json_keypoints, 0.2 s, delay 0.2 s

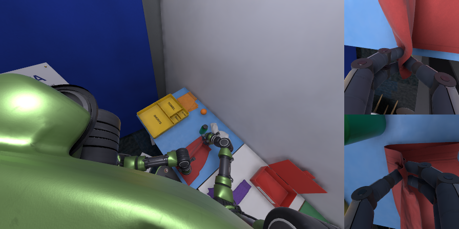R 456 -91 87, 11 21 -97, -46 -86 -23, 1, tips 0 -6 146, 12 13 147, -12 13 147. L 200 15 131, 12 23 -96, -52 -81 -26, 0, tips 0 9 145, 12 -6 147, -12 -5 146. Base. Camera 92 28 1002, 45 21 -87, 42 -91 0
{"right": {"points": [443.2, -115.7, 203.9, 461.2, -81.7, 89.8, 451.4, -100.0, 84.8], "thumb": [0.0, -5.5, 146.2], "index": [11.5, 12.9, 146.6], "middle": [-11.5, 13.0, 147.1]}, "left": {"points": [185.2, -13.1, 247.0, 195.0, 6.6, 128.6, 205.4, 22.9, 133.9], "thumb": [0.0, 8.8, 145.2], "index": [11.5, -5.6, 146.9], "middle": [-11.5, -4.9, 145.6]}, "base": [0.0, 0.0, 0.000]}

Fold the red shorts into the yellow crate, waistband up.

{"right": {"points": [426.0, -146.6, 183.3, 450.9, -100.6, 74.9, 441.9, -116.9, 67.7], "thumb": [0.0, 20.0, 130.4], "index": [11.5, -6.3, 138.1], "middle": [-11.5, -7.9, 137.3]}, "left": {"points": [161.4, -55.6, 214.7, 177.3, -23.6, 99.7, 187.9, -8.4, 107.1], "thumb": [0.0, -14.5, 132.0], "index": [11.5, 13.9, 137.1], "middle": [-11.5, 10.7, 137.6]}, "base": [-0.1, 0.0, 0.000]}
